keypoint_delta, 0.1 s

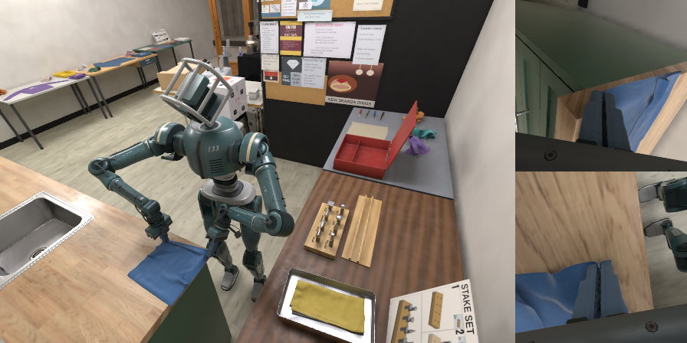R -499 931 729, 0 100 0, 48 0 88, 3. L -276 938 645, -43 72 -55, -34 -69 -64, 2. Base. Camera 1005, -4 61 79, 100 7 0

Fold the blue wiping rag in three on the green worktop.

R499501500498500495502500503 L502499503501503504498497498
